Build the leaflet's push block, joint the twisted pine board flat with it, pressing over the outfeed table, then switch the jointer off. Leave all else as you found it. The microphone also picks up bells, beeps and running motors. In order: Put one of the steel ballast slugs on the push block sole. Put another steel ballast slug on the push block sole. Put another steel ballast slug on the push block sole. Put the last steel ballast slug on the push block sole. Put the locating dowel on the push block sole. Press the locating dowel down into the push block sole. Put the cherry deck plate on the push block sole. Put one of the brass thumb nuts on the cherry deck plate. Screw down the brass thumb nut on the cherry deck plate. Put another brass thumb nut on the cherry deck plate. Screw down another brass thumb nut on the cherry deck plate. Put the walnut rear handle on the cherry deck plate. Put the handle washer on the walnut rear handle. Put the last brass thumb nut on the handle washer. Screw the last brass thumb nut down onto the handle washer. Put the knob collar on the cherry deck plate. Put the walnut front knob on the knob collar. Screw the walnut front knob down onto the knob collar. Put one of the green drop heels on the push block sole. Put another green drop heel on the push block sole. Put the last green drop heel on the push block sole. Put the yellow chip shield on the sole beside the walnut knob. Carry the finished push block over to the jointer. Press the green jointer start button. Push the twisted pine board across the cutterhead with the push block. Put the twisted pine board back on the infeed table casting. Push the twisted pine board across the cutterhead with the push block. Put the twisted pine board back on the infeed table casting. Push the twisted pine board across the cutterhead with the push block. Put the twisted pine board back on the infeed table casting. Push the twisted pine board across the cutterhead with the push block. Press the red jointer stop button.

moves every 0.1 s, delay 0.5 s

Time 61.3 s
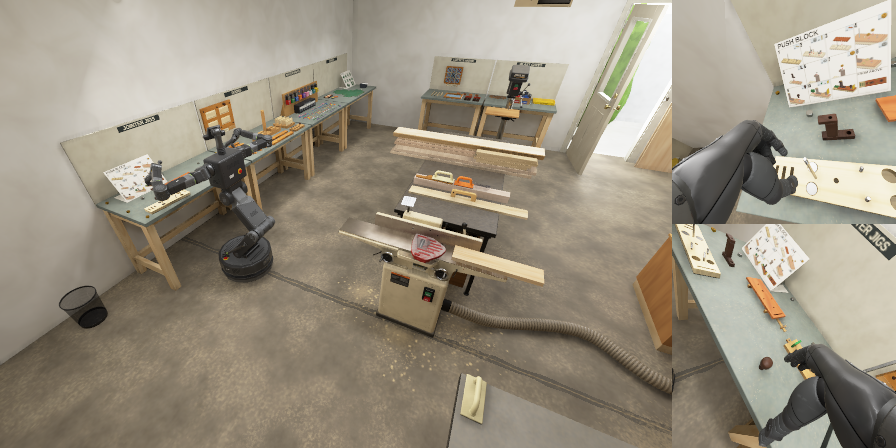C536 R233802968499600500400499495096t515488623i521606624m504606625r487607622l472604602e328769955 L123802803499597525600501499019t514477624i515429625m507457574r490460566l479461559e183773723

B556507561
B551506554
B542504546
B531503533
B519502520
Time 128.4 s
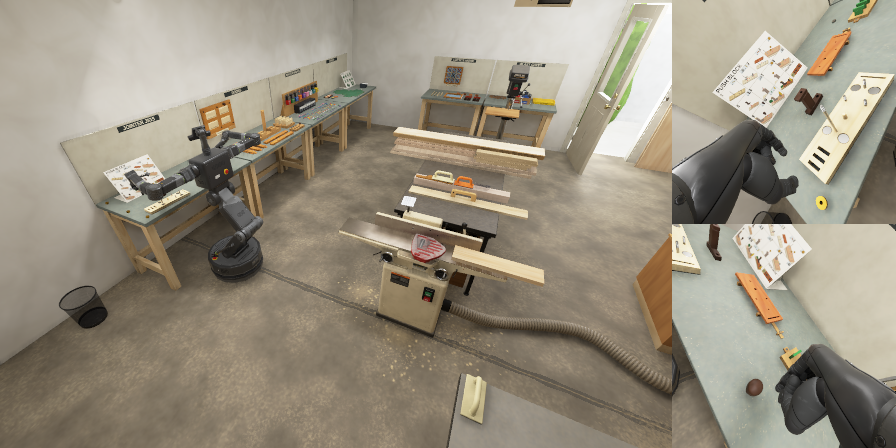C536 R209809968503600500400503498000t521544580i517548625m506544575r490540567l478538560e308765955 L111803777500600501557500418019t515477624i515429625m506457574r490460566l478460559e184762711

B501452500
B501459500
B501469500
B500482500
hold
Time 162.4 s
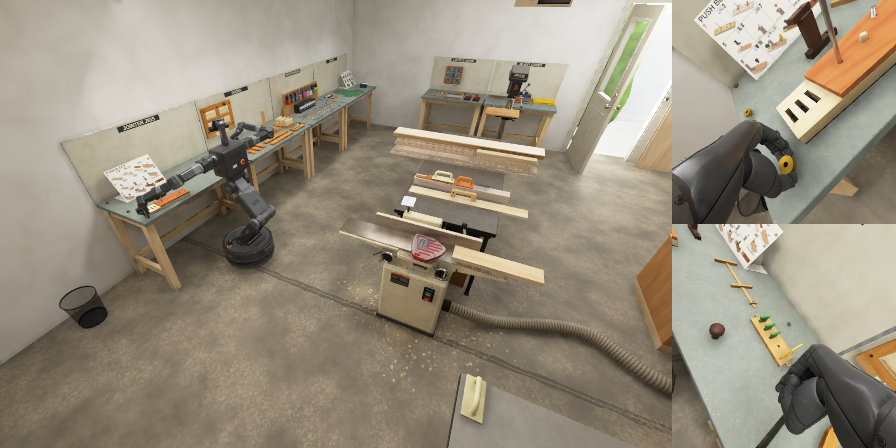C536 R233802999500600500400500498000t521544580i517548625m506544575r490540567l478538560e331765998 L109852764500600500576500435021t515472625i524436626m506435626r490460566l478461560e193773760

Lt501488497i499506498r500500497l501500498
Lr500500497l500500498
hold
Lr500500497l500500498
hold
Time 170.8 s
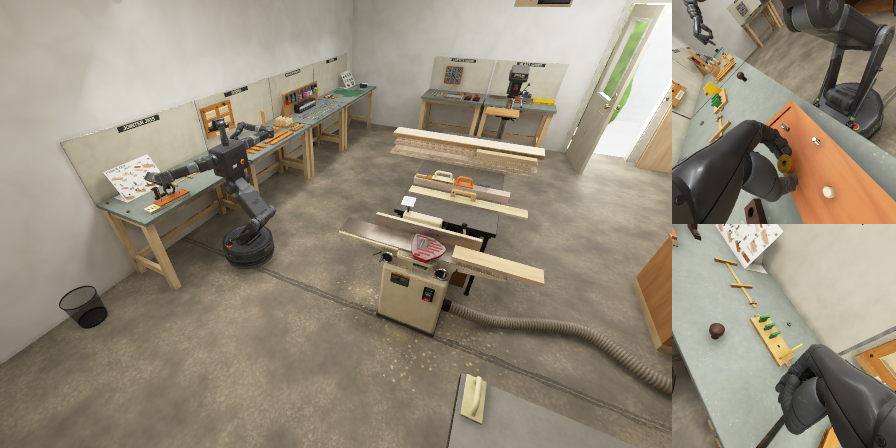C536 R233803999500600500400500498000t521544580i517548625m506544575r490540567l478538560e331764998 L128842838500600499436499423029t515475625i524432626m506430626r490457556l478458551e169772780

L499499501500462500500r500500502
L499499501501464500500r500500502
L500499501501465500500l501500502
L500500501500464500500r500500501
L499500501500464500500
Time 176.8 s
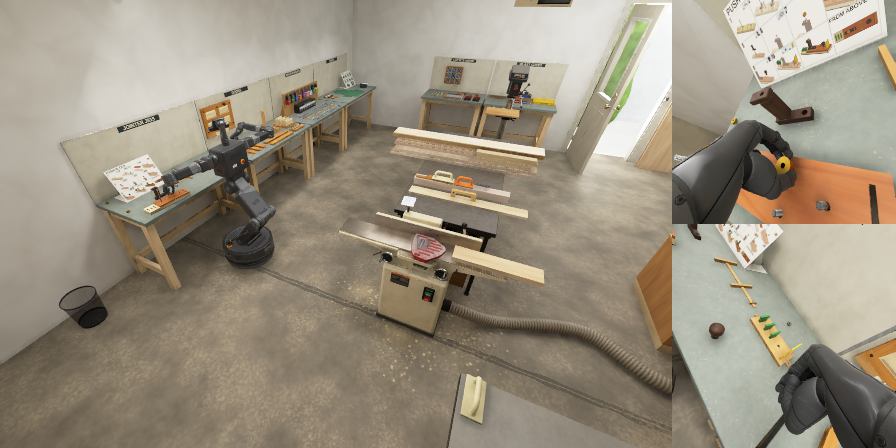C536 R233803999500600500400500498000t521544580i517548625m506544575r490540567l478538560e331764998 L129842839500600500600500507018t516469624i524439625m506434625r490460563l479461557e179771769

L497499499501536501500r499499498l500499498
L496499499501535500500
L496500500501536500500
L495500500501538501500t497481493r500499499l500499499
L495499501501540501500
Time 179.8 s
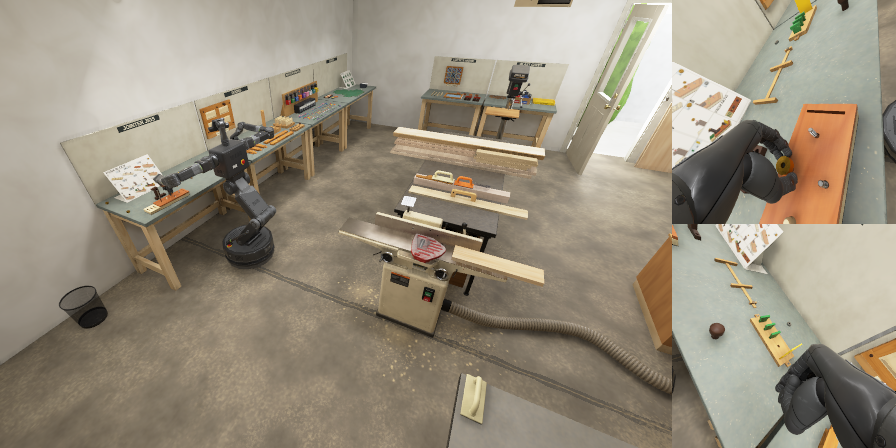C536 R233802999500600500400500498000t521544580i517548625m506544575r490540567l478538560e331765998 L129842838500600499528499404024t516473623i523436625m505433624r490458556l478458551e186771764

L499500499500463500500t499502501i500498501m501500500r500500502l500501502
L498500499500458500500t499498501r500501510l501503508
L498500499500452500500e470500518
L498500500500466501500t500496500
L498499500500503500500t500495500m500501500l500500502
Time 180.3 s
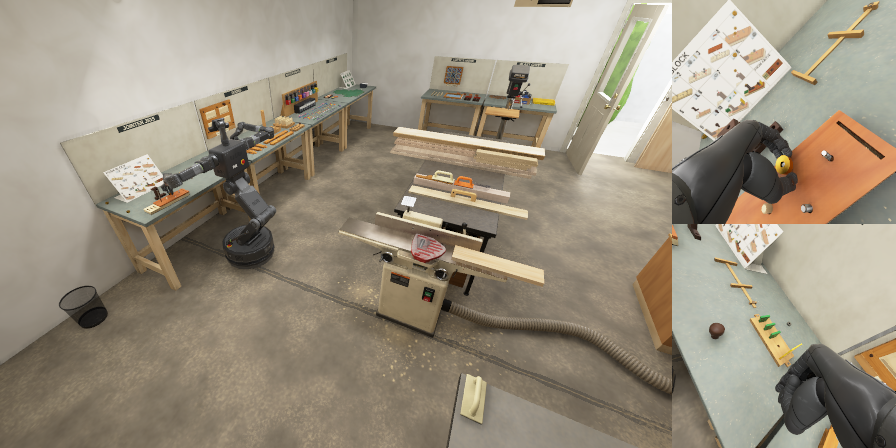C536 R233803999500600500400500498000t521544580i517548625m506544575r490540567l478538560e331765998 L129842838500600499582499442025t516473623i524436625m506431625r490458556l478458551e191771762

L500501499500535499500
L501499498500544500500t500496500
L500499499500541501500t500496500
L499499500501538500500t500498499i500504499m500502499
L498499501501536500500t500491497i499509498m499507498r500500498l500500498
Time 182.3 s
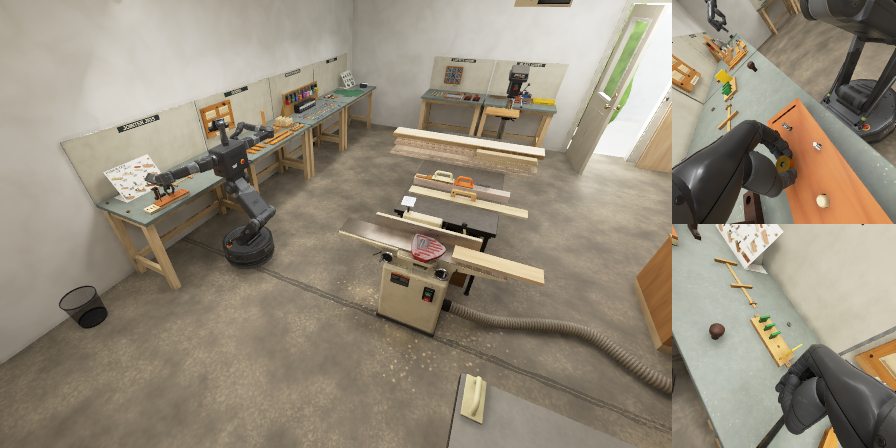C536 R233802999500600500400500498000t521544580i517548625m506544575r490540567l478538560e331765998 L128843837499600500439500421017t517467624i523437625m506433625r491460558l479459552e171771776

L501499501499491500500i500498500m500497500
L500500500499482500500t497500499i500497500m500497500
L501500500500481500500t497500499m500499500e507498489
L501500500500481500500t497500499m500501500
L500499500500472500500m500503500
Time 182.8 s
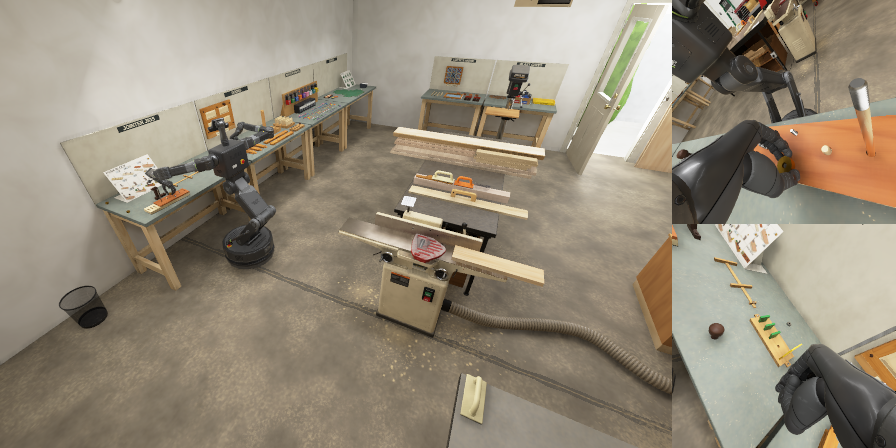C536 R233803999500600500400500498000t521544580i517548625m506544575r490540567l478538560e331765998 L128842838500600501400500497022t521471625i523436625m505433625r490459558l478459552e158771794

L500499499500457500500t498498499
L500499499500445500500
L501500498500442500500e534498461
L501499499500441500500t500498500
L501499500500440500500t501498500
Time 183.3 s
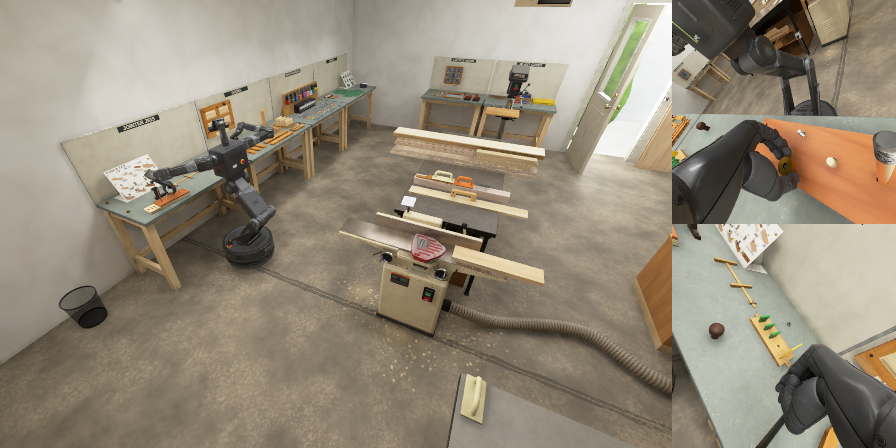C536 R233803999500600500400500498000t521544580i517548625m506544575r490540567l478538560e331765998 L128842838500600500406500467027t518474625i523433625m505431625r490459558l478459553e160771791

L500499500501444500500t501501501l500501501
L500499500501451501500m500500499
L500500500500458501500m500501499
L499500500500462500500t501501500
L499500500500464500500
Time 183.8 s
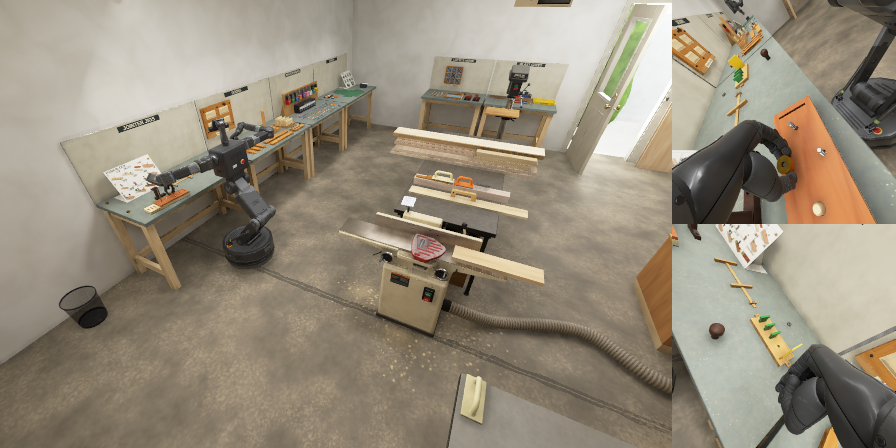C536 R233802999500600500400500498000t521544580i517548625m506544575r490540567l478538560e331765998 L128842838500600499471499404024t516472624i523433625m505432625r490459558l478459553e174771774

L499500500500465500500
L500500500500466500500m500502500
L499500500500465500500m500503499
L499500500500463500500
L499500500500462500500t498498500i501500500m501501500r500501507l501501506
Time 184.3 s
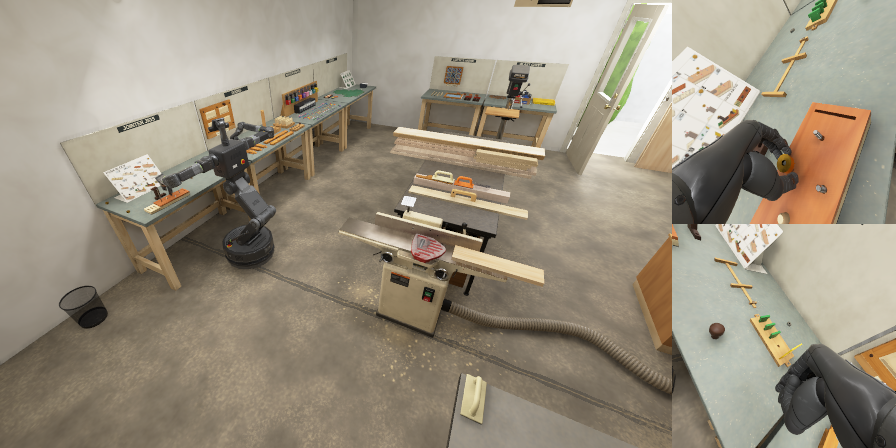C536 R233802999500600500400500498000t521544580i517548625m506544575r490540567l478538560e331765998 L128842838500600500548499412026t517473625i523432625m505431625r490459558l478460553e188771763

L499499500500457500500t498495500m501499500r500500508
L498499500500451500500e469501519
L498499500500460501500t499495500
L498499500500479501500t500495500i499501500
Lt500498499
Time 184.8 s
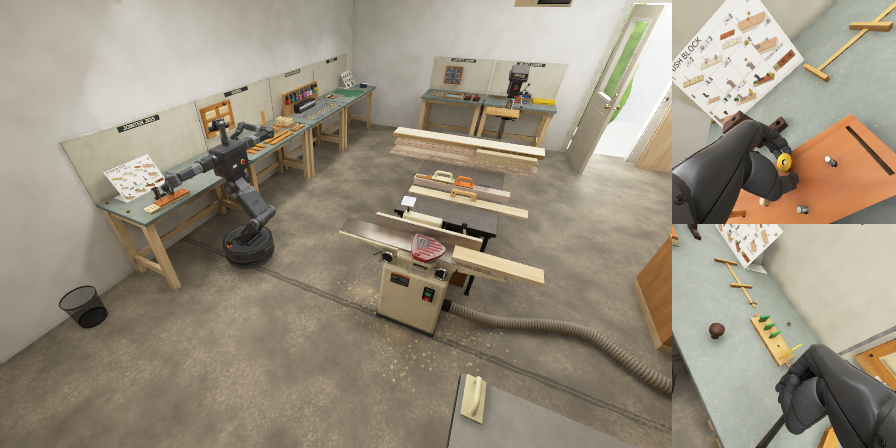C536 R233803999500600500400500498000t521544580i517548625m506544575r490540567l478538560e331765998 L129842838501600500587499450027t517474625i523431625m505431625r490459558l478460553e190771762

Lt501491497i499505499m500504499r500500498l500500499
Lt502485495i499508498m500507498r500500497l500500497
Lt502482494i499510498m500508498l501500497
Lm500505498r500500497
L499500500500513500500t502482494i499510498m499505499r499500497l501499497
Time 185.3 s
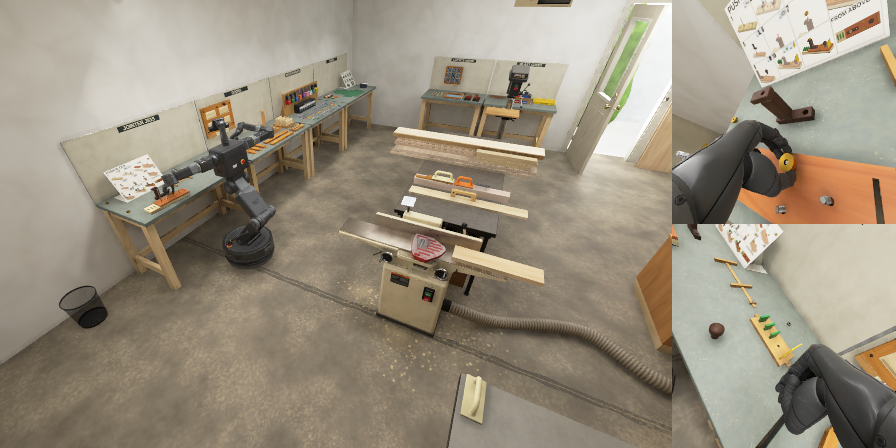C536 R233803999500600500400500498000t521544580i517548625m506544575r490540567l478538560e331765998 L129842838500600500599500512023t515469625i524431626m506430625r490459566l479461559e180771769

L499500500500533499500
L499500500500545499500t503481493i499510497m500505498r500500497l500500498
L500500500500544500500t503480493i498511497m500506498r500499497l500500498
L500500500500540500500l500500498
L500500501500537500500r500499497l500499498
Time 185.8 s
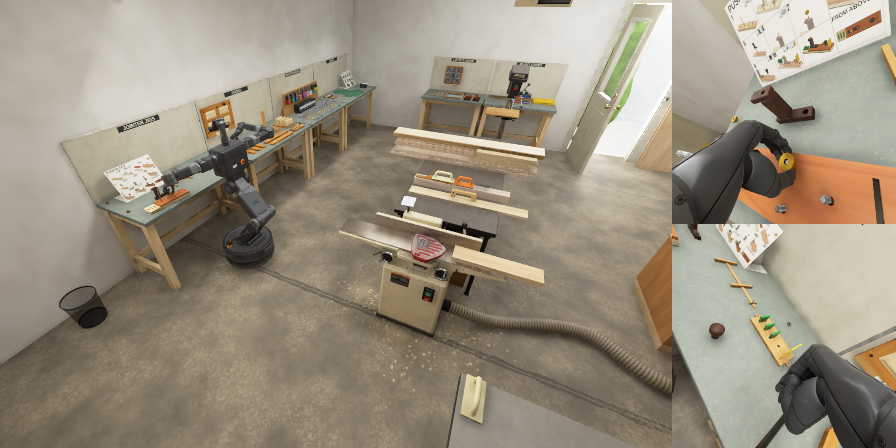C536 R233803999500600500400500498000t521544580i517548625m506544575r490540567l478538560e331765998 L129842838500600500599500511019t515467624i524433626m507434624r491459563l479461556e179771769

L500500501500535500500t503481493
L500500501500535500500
L500500501500535500500r499499499l500499499
L500500502500536500500
L501500502500538500500
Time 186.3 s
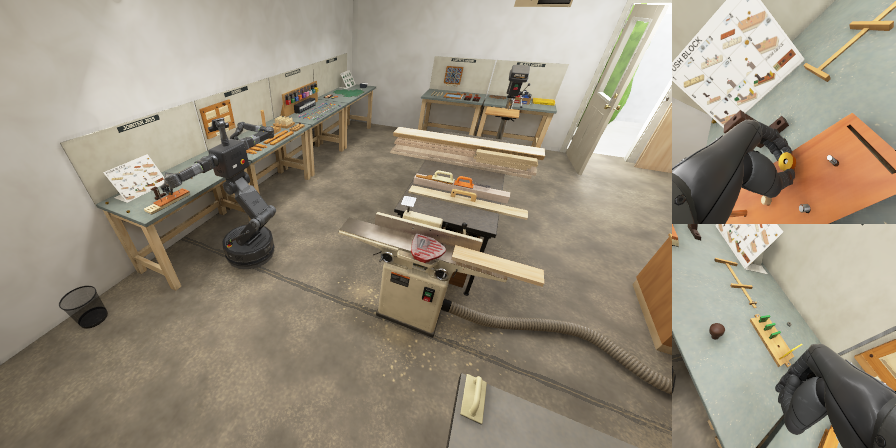C536 R233802999500600500400500498000t521544580i517548625m506544575r490540567l478538560e331765998 L128842838501600499583499445018t514466624i523432626m506434624r490459558l479460553e190771762

L501500502500540499500
L501500502500546499500e471500518
L502500502500553499500
L502500502500559500500e459497533
L503500502499561499500
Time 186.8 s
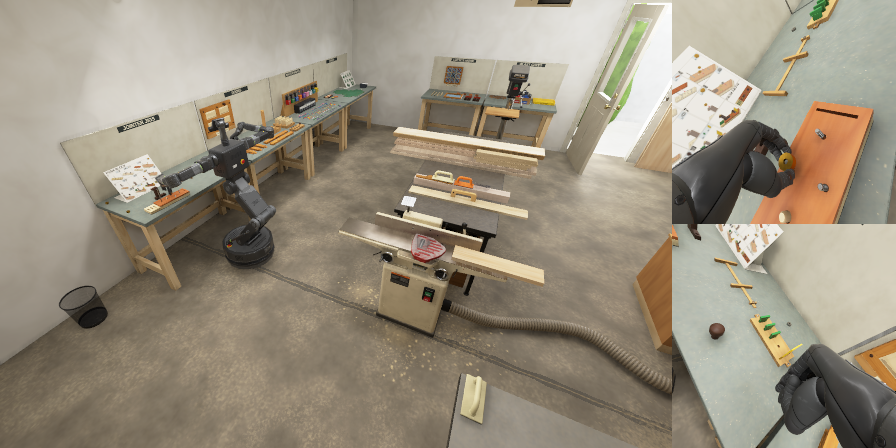C536 R233802999500600500400500498000t521544580i517548625m506544575r490540567l478538560e331765998 L128842837500600499537500407018t514466624i523432626m506434624r490458556l478459551e188771763

L503500501499562499500
L504500501499561499500t504482494i499509497r500499499
L504500500499561500500t502491498i500504499m500502499e470500540
L504500499498559500500t500499500i500499500m500499500r500501500e475498537
L503500499498527499500t500500499i500498500m500498500r500501500e489498518
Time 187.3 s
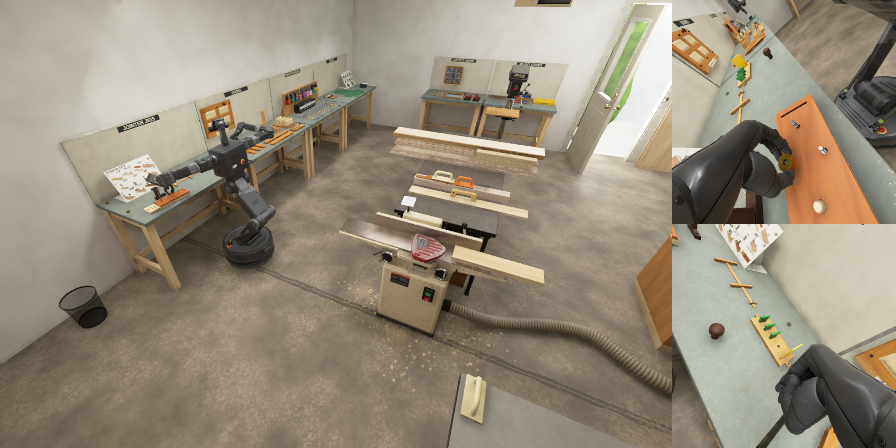C536 R233803999500600500400500498000t521544580i517548625m506544575r490540567l478538560e331765998 L127842838499600501454500411018t513467624i523433625m506435624r489458556l478459551e174771774

L503500498498484499500t500500499i500497500m500497500
L502500497499452500500t499499499i500497500m500496500
L501500496499441500500t500499499m500498500
L501500497499439499500i500500501m500500501e533498459
L502499498500440499500i500501500m500502500
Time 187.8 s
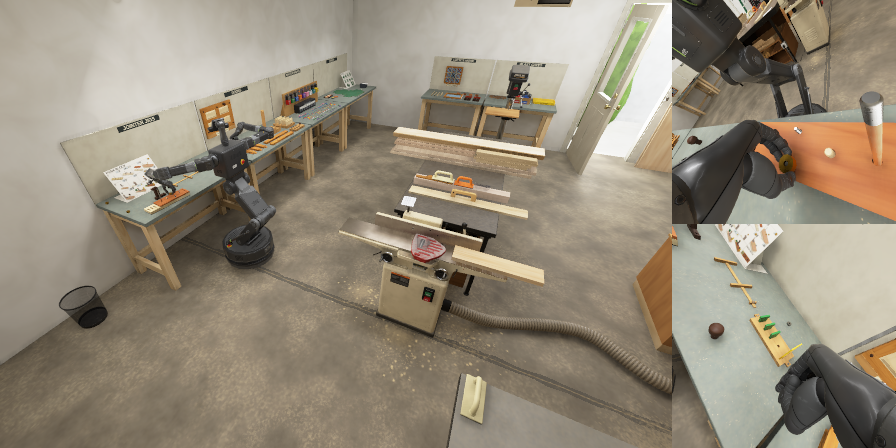C536 R233803999500600500400500498000t521544580i517548625m506544575r490540567l478538560e331765998 L128842839499600501400499490021t514471625i523433625m506435624r490458556l478459551e159771793

L501499499500440500500t501498500
L501499499500440500500
L501499500500446500500t501498500
L500499500500452500500t501500500
L500500500500457500500t500501500
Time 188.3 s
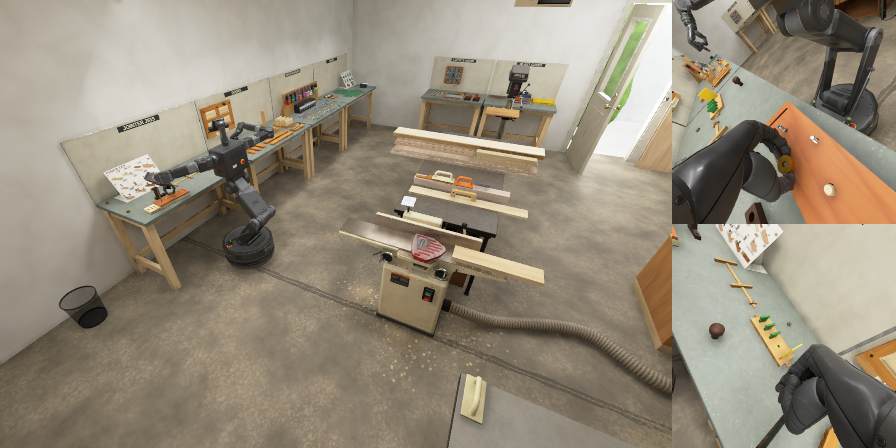C536 R233803999500600500400500498000t521544580i517548625m506544575r490540567l478538560e331765998 L128843838500600500439499421026t513472624i523430626m506432624r490458556l478459551e167771781

L500500500501461500500m500502499
L500499501501464501500m500503500
L500499500500466500500
L500499500500466500500
L499500500500465500500m500504499
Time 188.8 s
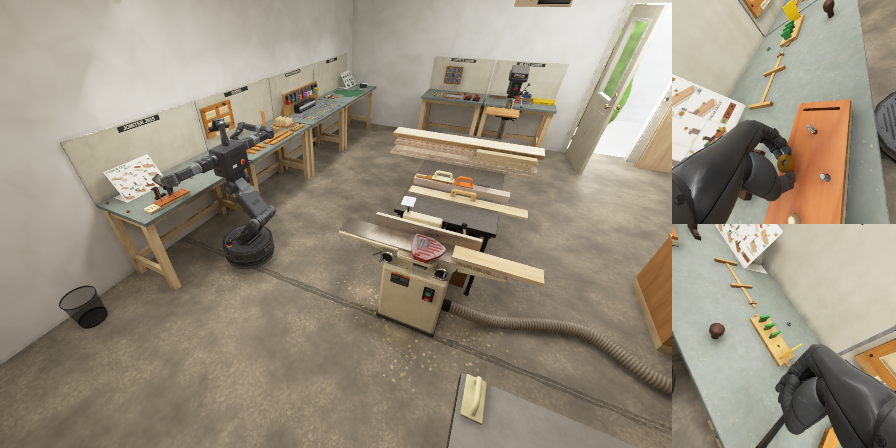C536 R233802999500600500400500498000t521544580i517548625m506544575r490540567l478538560e331765998 L128842838500600499519499402024t513471624i523431625m506432624r490458556l478459551e185771766

L499501500500463500500
L499500500500461500500t502499501i501499500m501501500r500502510l501502509
L499500500500456500500t502497500m501499500
L499499501500453500500t501497500e468500520
L499499501500480500500t500496500
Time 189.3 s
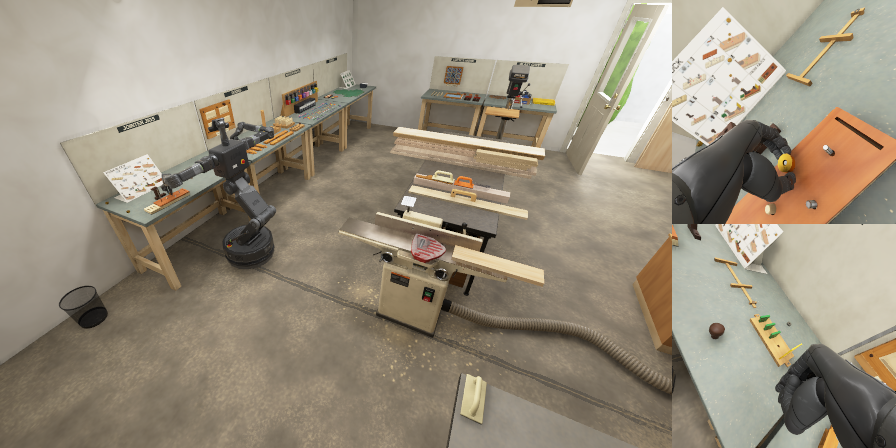C536 R233803999500600500400500498000t521544580i517548625m506544575r490540567l478538560e331765998 L129842838500600500577500437025t513472624i523431625m506432625r490458556l478459551e191771762

L499499500499519500500
L500501498499541499500i499502500m500502500
L500500498500543500500t501491497i499505499m499505498r500499498l500500498
L499500500501539500500t502484494i499508498m499509497r500500497
L498500501501537500500t502482493i499510497m499511496l501500497
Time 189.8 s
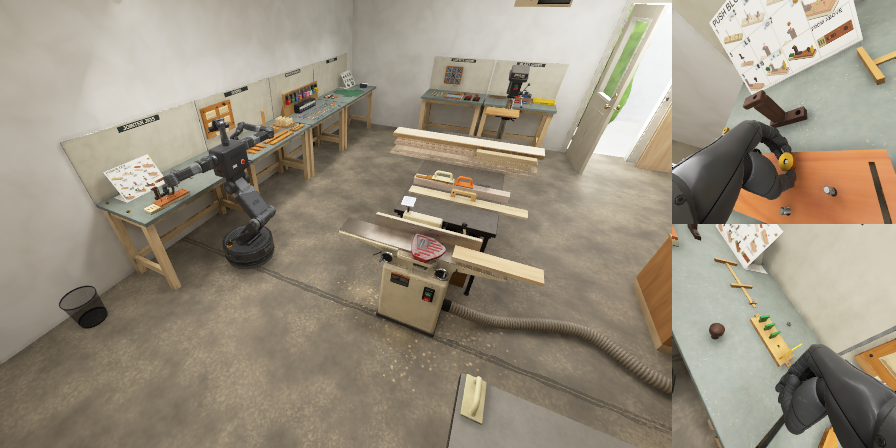C536 R233802999500600500400500498000t521544580i517548625m506544575r490540567l478538560e331765998 L129842838500600501600500502024t515469624i524430625m507431625r490460566l479461560e183772767

L498499501501536500500i499511498r500500497
L499499502500535501500t501483494r500500497l501499497
L500499502500535500500i499510498
L500499502500537500500r500500497l500500498
L500499501500538500500l500500498
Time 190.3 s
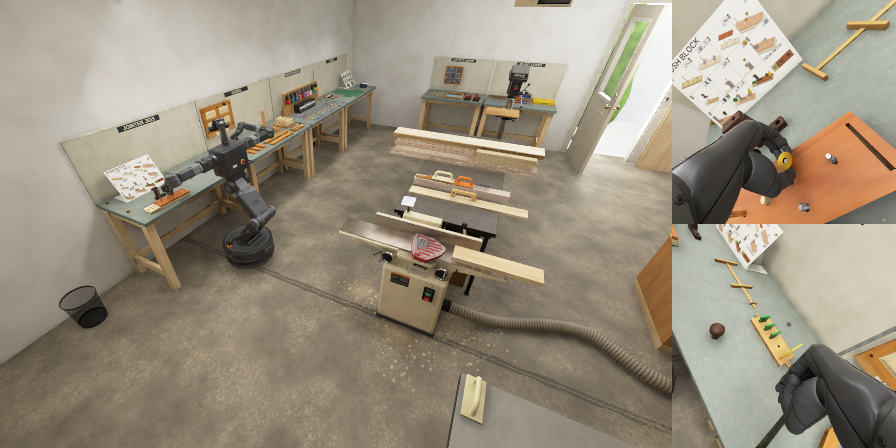C536 R233802999500600500400500498000t521544580i517548625m506544575r490540567l478538560e331765998 L129843838501600499586499448020t515466624i524431625m506432625r490460564l479461558e190771762

L501499502500541500500r500499497l500500498
L501499502500547499500e470499520
L501499502500555499500m501508497r500499498l500499498
L502499502500559499500e459498534
L503499502500561499500
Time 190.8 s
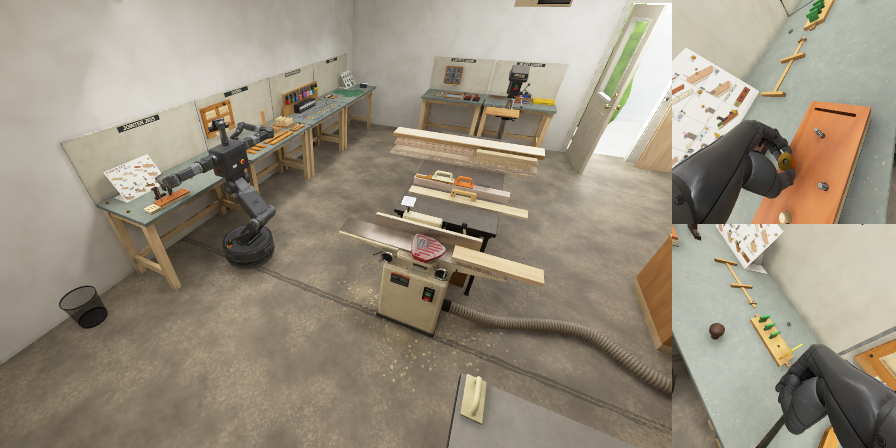C536 R233802999500600500400500498000t521544580i517548625m506544575r490540567l478538560e331765998 L128843837500600499534499406019t515467624i524432625m505434624r490460560l479460554e188771763

L503499501499561499500t502481493i499507498m500507498r500499499l500499499
L503499501499561500500t502484495i499506498m500506498e467499541
L502499500499560500500t500494498i500502499m500502499
L502499499499555499500t499500500i500499500m500499500r500501501l500501501
L502499499499518499500t500501500i500499500m500498500
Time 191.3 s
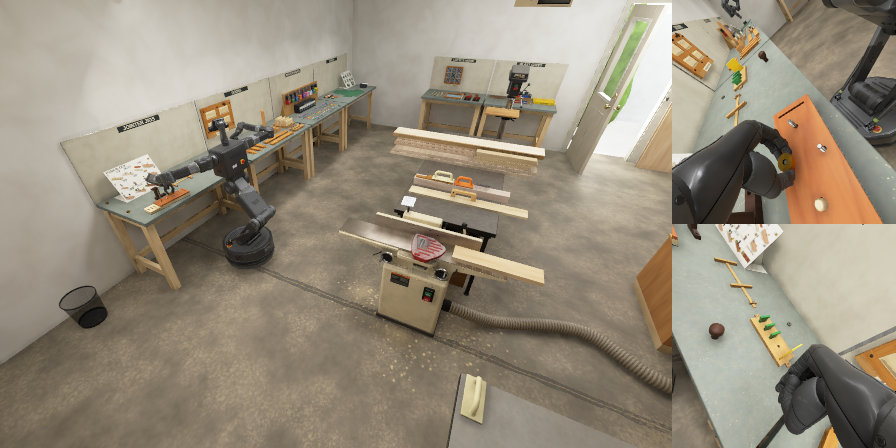C536 R233803999500600500400500498000t521544580i517548625m506544575r490540567l478538560e331765998 L127843838499600500450500413019t514468624i524433625m506434624r490459557l478459552e173771775

L502499498499476500500t500501500i500498500m500498500e507500487
L501500497499448500500i500498500m500498500
L501499497499441499500i500499500m500500499
L501499497499440499500i500501500m500501500e533498460
L501499498500440500500i500502500
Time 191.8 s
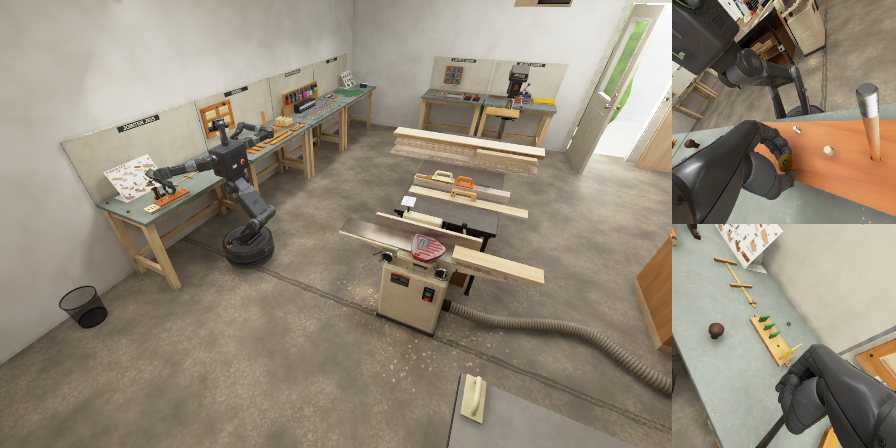C536 R233803999500600500400500498000t521544580i517548625m506544575r490540567l478538560e331765998 L128843839500600501400500492022t514470624i524433625m506434624r490459557l478459551e159771793

L501499500500440500500t501499499
L501500500500441500500
L500499500500448500500
L500499499500454501500
L500500500500459501500
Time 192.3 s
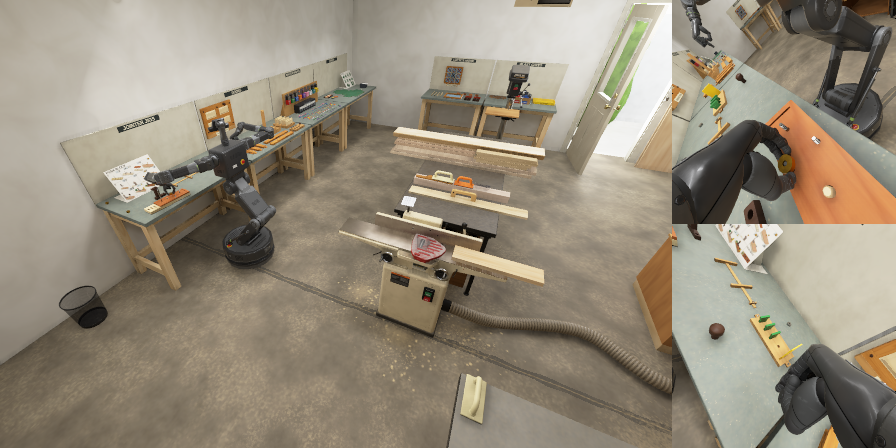C536 R233802999500600500400500498000t521544580i517548625m506544575r490540567l478538560e331765998 L128843838500600500442500418024t514471624i524431625m506433624r490459557l478459552e168771780

L500500501500462501500
L500500501501464500500
L499499500501466500500
L499500500500465500500m500501499
L499500500500464500500
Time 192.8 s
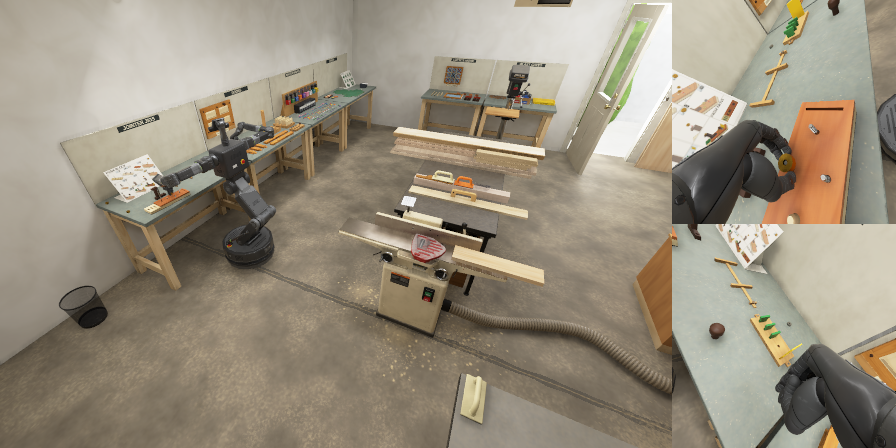C536 R233802999500600500400500498000t521544580i517548625m506544575r490540567l478538560e331765998 L128843838500600499529499404024t514471623i524432625m506433625r490459557l478459552e185771765

L499500501500463500500
L498499501500461500500t500500501i500499501m500498501r500500509l501502508
L498499501500455500500t501502501i500499500m500499501
L498499500500452500500t501493498i499504499m500503499r500500505l501501505e467500521
L498499500500466501500t502484495i499509497m500509497r500499498l500499498
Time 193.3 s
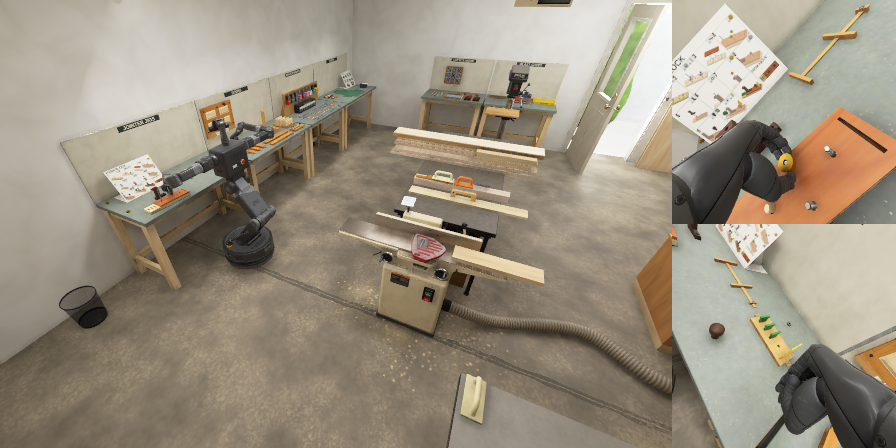C536 R233802999500600500400500498000t521544580i517548625m506544575r490540567l478538560e331765998 L129843838500600500579499439023t515471623i524432625m506433624r490459557l478459552e191771762

L498499500t502481494i499511498m500510497r500500497l501500497
L498500500500497500500i499508498r500500497l501499497
Lt504481494i499508498r500500497l501499498
Ll500500498
L499500500500511499500t504476491i498511497m499508497r500500497l500500498
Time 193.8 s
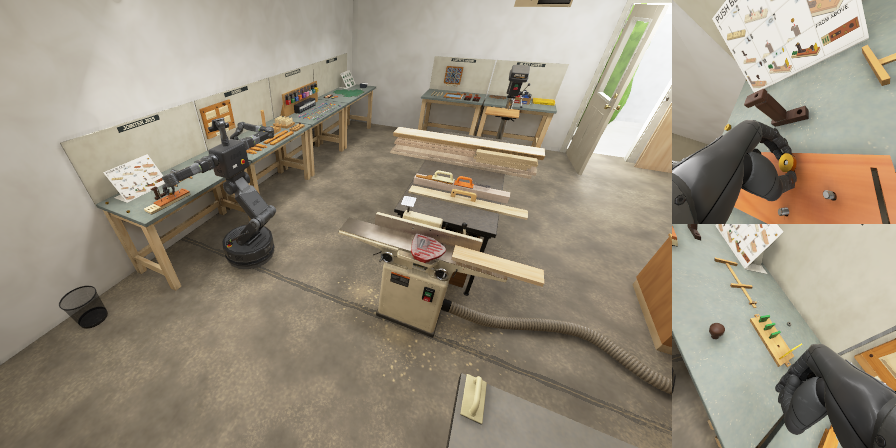C536 R233802999500600500400500498000t521544580i517548625m506544575r490540567l478538560e331765998 L129843838500600500600500507022t515470623i523433625m506433624r490460565l479461559e182771767

L499500500500531499500t505475491m499509497l500500498
L499500500500545499500t505474490i498513496r500499497l500499498
L499500500500545500500t504474490m500509497l500499498
L499500500500540500500
L499500501500538500500i499514496r499499499l500499499
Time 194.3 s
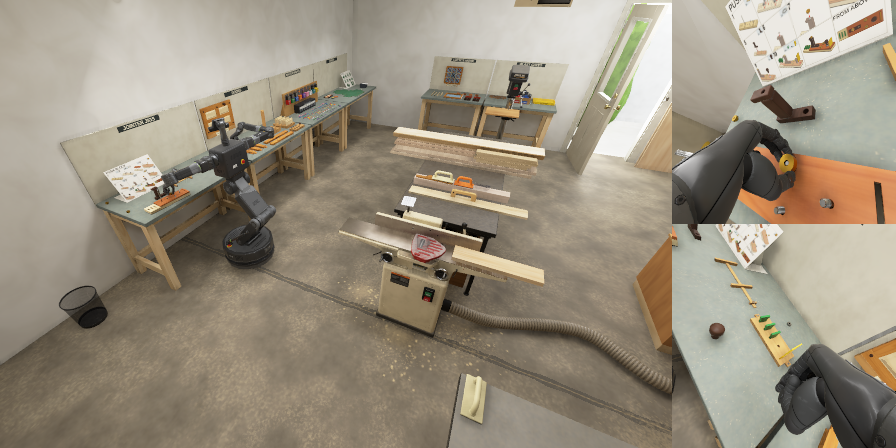C536 R233802999500600500400500498000t521544580i517548625m506544575r490540567l478538560e331765998 L129843838500600500599500512018t514469623i524435625m506436624r490459560l479460554e179771770

L500500501500536500500
L500500501501535500500
L500500501500535500500
L500500501500536500500
L500501501500538500500
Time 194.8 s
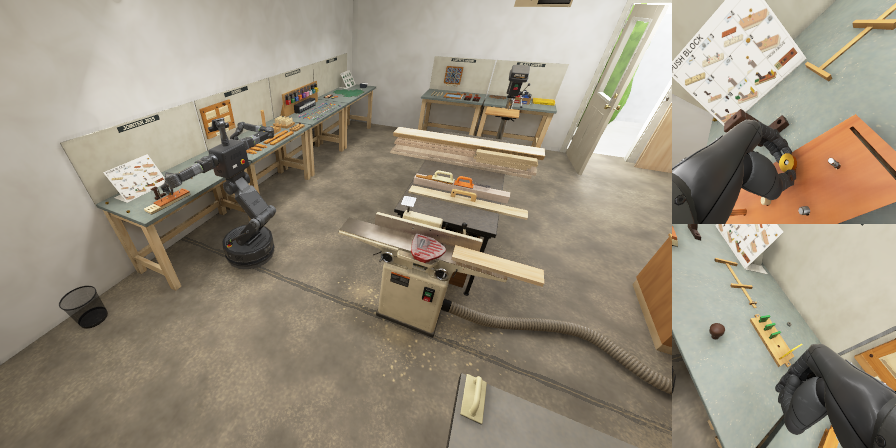C536 R233802999500600500400500498000t521544580i517548625m506544575r490540567l478538560e331765998 L129843838501600499584499446018t515468624i523434625m505437624r491458557l479459552e189771763

L500500501500540500500
L501500501500545500500e473499517
L501500501500552499500
L501500501500558499500e459497533
L501501501500561499500
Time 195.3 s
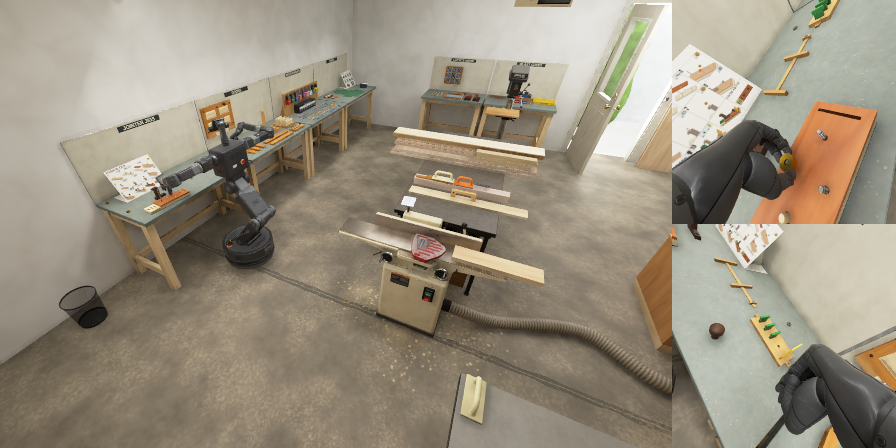C536 R233802999500600500400500498000t521544580i517548625m506544575r490540567l478538560e331765998 L128843838500600499538500408018t515468623i524434625m506437624r490458556l478458551e188771763

L502500500499561500500
L502500500499560500500t504476491r500499499
L502500499499550500500t502488496i499506498m500505498e474500534
L502500498499536500500t500499500i500499500m500499500r500501500
L502500498499524500500t500501500r500501500
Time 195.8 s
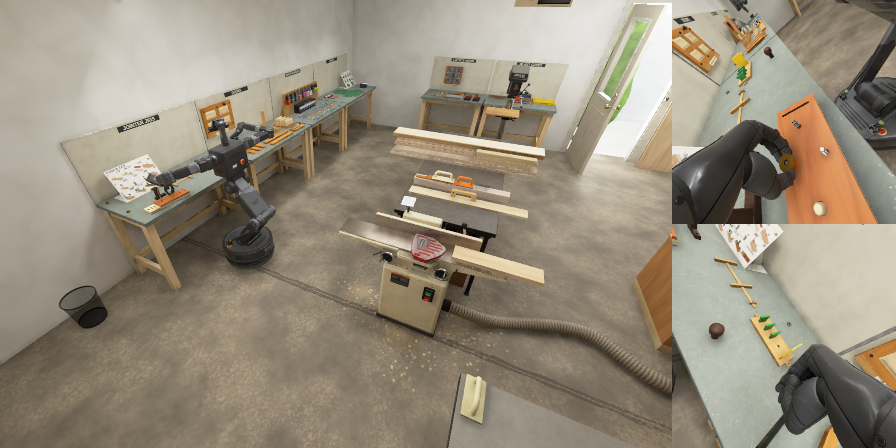C536 R233803999500600500400500498000t521544580i517548625m506544575r490540567l478538560e331765998 L128843838500600500455500411018t514468624i524434625m506437624r490458556l478458551e174771774

L501500498499521500500i500498500m500498500
L500500498499520500500t500500499i500497500m500498500
L500500499499519500500t500501499m500497500
L500500500499501500500i500499500e499497502
L500500500500471500500i500501500e509498485
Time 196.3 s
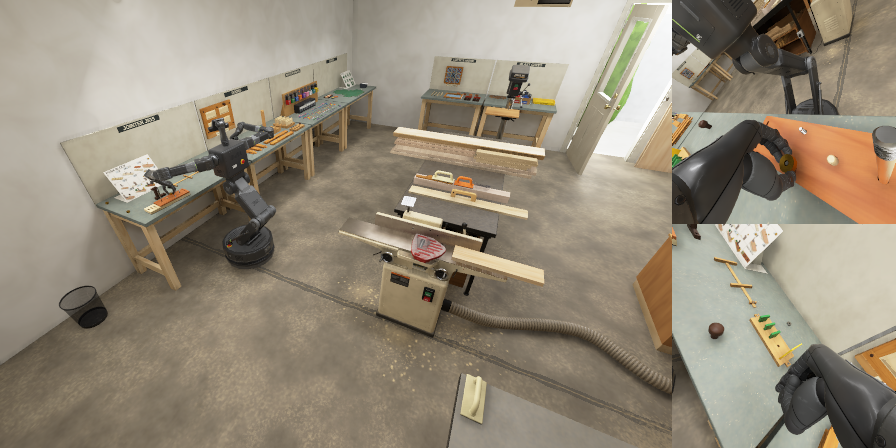C536 R233803999500600500400500498000t521544580i517548625m506544575r490540567l478538560e331765998 L128842839500600501404500473020t514470624i524434625m505436624r490458556l478458551e160771791

L500500499500448501500m500501500
L500500498500442500500m500501500
L500499498500440500500
L500499499501440500500t500499500
L500499500501439500500r500500501
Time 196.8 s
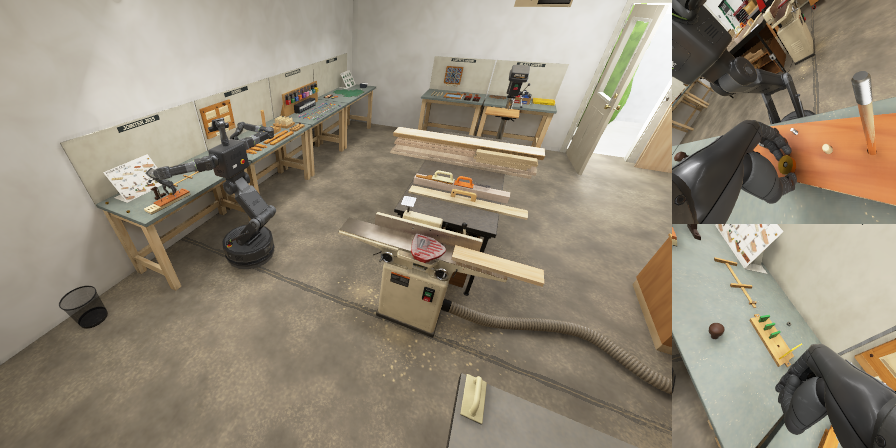C536 R233803999500600500400500498000t521544580i517548625m506544575r490540567l478538560e331765998 L128843839500600500400500490026t514473623i524431625m505432624r490458556l478458551e158771795

L500499500500440500500
L500498500500444501500
L500498500501452501500t500501500
L499499500501457501500
L499500500501461500500
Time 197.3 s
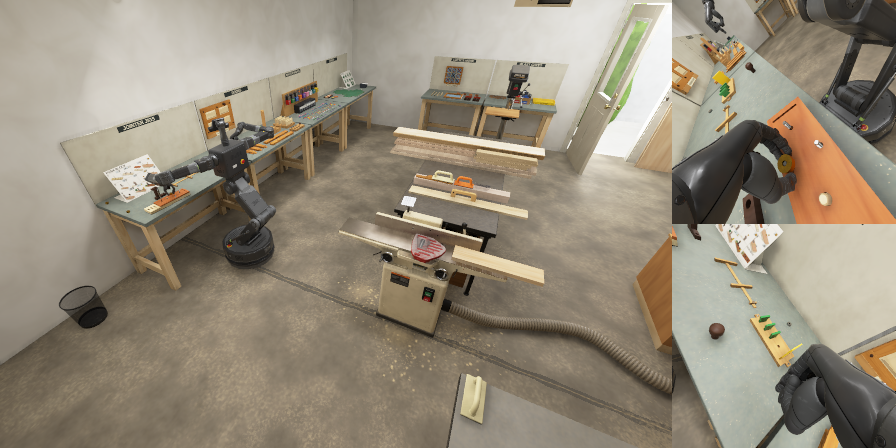C536 R233803999500600500400500498000t521544580i517548625m506544575r490540567l478538560e331765998 L128843838500600499454499411025t514473623i524432625m505433625r490458556l478458551e170771778

L500499501501464500500
L500499501500466500500
L499499501500466500500
L499500501500465500500
L499500500500464500500
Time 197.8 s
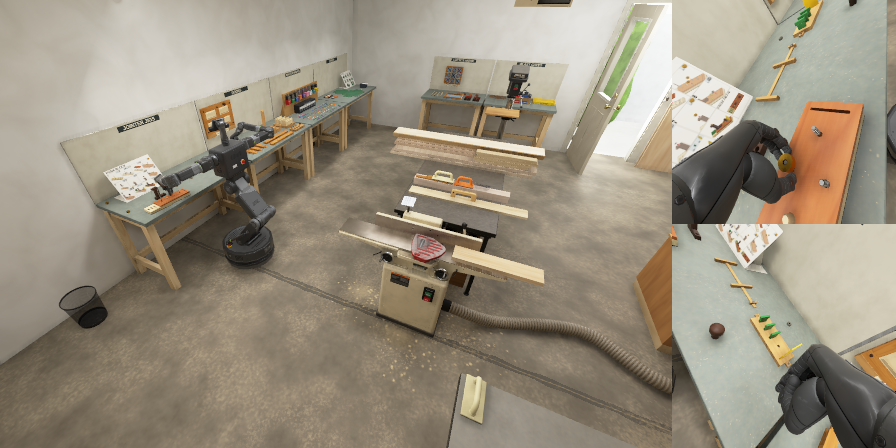C536 R233802999500600500400500498000t521544580i517548625m506544575r490540567l478538560e331765998 L128843838500600499538499408026t514473623i524432625m505433625r490458557l478458551e187771764

L499500500500462500500t501501501i500499500m501499500r500501509l501503508
L498500500500456500500t501498501
Re500500499 L498499501500452501500r500501507e468499520
L498499501500477501500t500496500l500500502
L497498501500516501500t500496500m500499500
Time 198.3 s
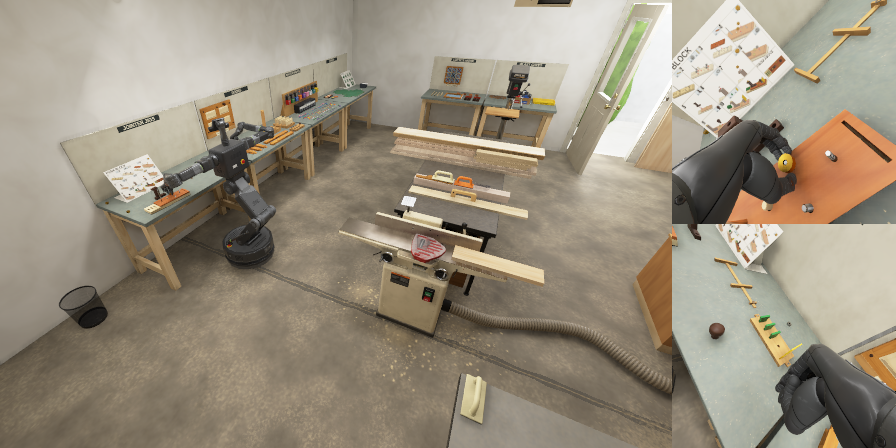C536 R233802999500600500400500498000t521544580i517548625m506544575r490540567l478538560e331765998 L129843838501600500584499446026t514473623i524432625m505432625r490458557l478458551e190771762

L499501499499540499500t500500499
L500500498500543500500t500493498i499503499m500503499r500500499
L499500498500540500500t501484495i499508498m500508498r500500497l500499498
L498499499501537500500t502475491i498512497m499512496l501500497
L498499501501536500500t502477491i498513496m499512496r500500497l501499497
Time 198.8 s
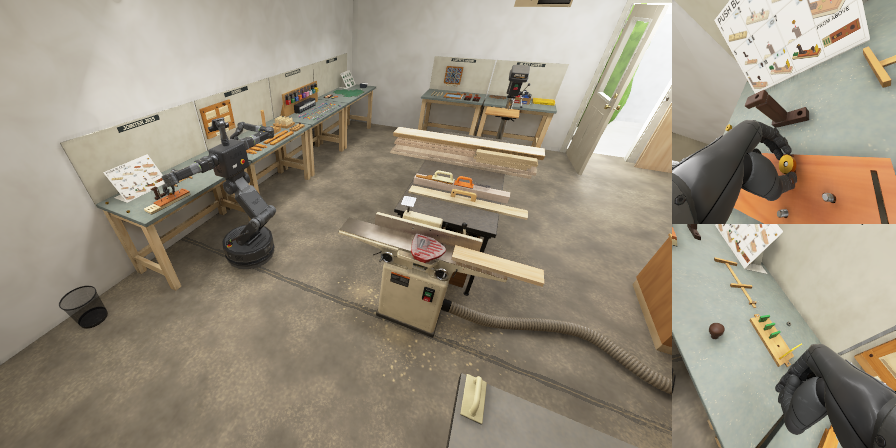C536 R233802999500600500400500498000t521544580i517548625m506544575r490540567l478538560e331765998 L129842839499600500600501501026t515472624i524431625m506431625r490460566l479461559e181771768

L498499501501535500500t502477491i498513496r500500497l501499497
L498499501500534501500i499514496r500500497
L498499501500528501500i499513497r500500497l500500498
L499499501500520500500r500499497l500500498
L499499501500515500500
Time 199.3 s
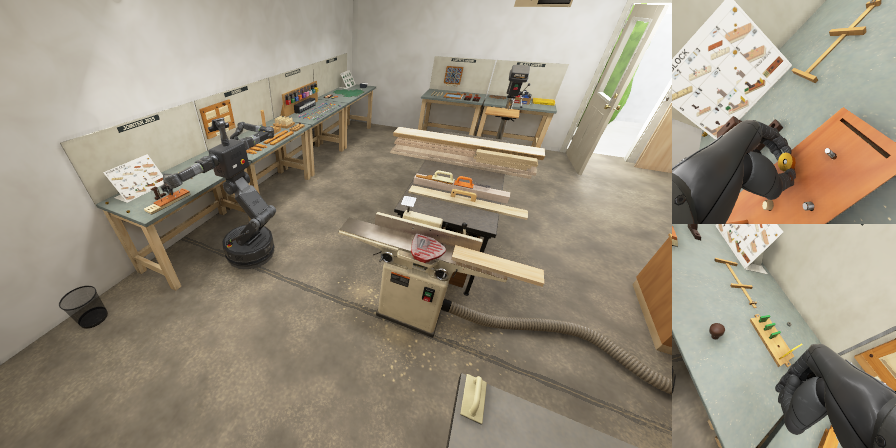C536 R233802999500600500400500498000t521544580i517548625m506544575r490540567l478538560e331765998 L129843838501600499575499434019t516467623i523432625m506434624r490460563l479461557e190771762

L499499501500514500500r500499498l500499498
L500499501500513500500
L500499501500513500500
L500499501500513500500m500509496r499499499l500499499
L500499501500513500500
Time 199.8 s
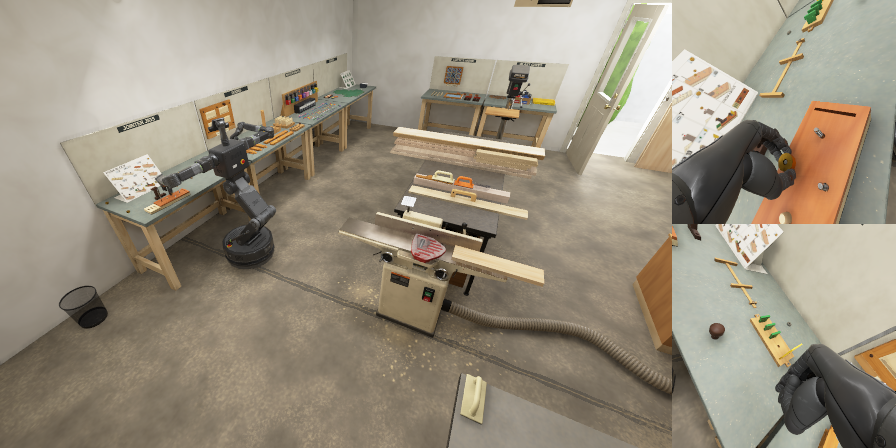C536 R233802999500600500400500498000t521544580i517548625m506544575r490540567l478538560e331765998 L128843838500600499537500407018t516467623i523433625m505435624r490459559l479460553e188771763

L500499502500515500500
L500499501500528499500r500499499
L500499501500544499500e468497523
L500500501500556500500
L500499501500560500500
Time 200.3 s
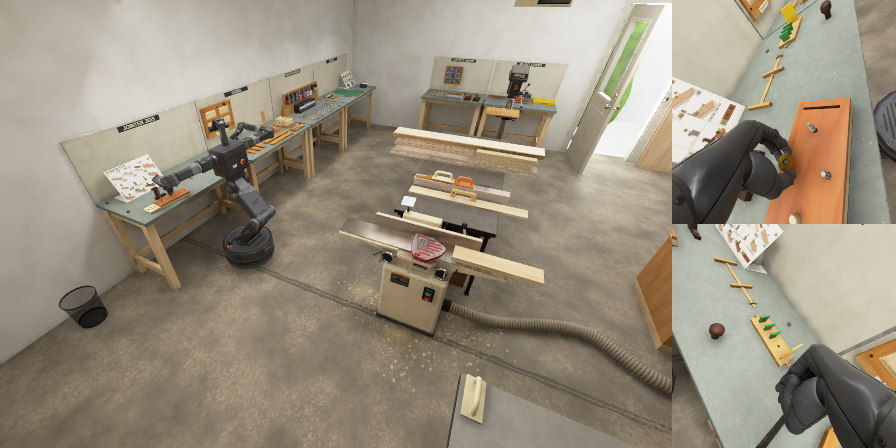C536 R233802999500600500400500498000t521544580i517548625m506544575r490540567l478538560e331765998 L128843838500600500515500401018t516467623i523433625m505435624r490458557l478459552e185771765

L501499501499561500500
L501499501499560500500t502480493i499511497m500508497e467499541
L502499501499560500500t501491498i500504499m500503499
L502499500499557500500t500500499i500499500m500499500
L502500499499523499500t500501500i500498500e492497514
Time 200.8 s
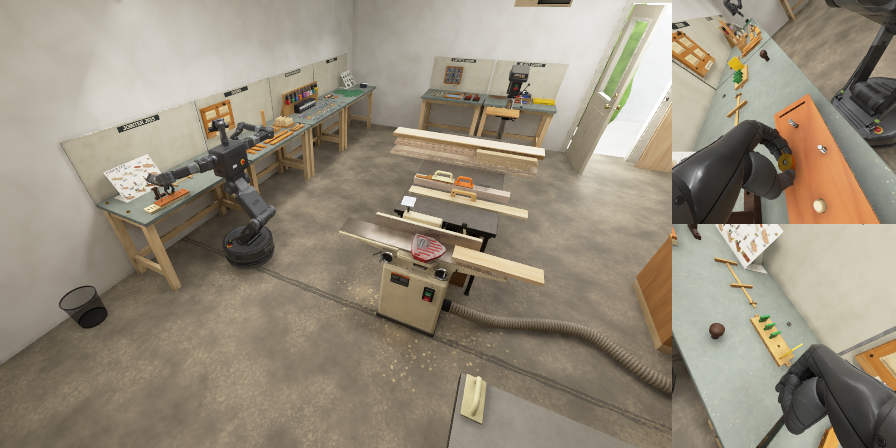C536 R233803999500600500400500498000t521544580i517548625m506544575r490540567l478538560e331765998 L128843838499600500451500413018t515467623i523433625m505435624r490457556l478458551e174770774

L501500498499478499500t500500499i500498500m500497500
L501500497499449500500t499499499i500498500m500498500
L501500497499441500500i499500500m500499500
L501500497499440500500t501498500i500501500m500501500e534499458
L500499499500440500500t502498500
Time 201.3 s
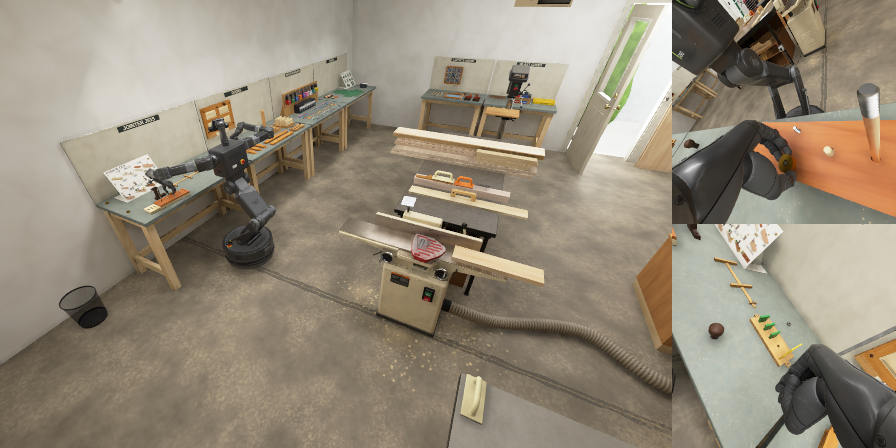C536 R233803999500600500400500498000t521544580i517548625m506544575r490540567l478538560e331765998 L128843839500600501400500492022t515470624i523433625m505435624r490457556l478458551e159771793

L500499500500439500500
L500499500500440500500t502498500
L500499499500446501500
L500499499501453501500
L500500500501458501500i500501500
